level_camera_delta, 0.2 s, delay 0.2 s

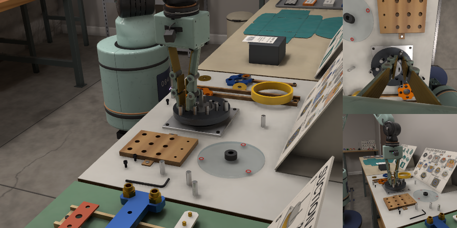R 7 520 1161, 0 100 0, -84 0 55, 16. Base. Camera 1413, -3 43 90, 100 6 0

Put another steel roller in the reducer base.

R512466497500505500510 B500500500
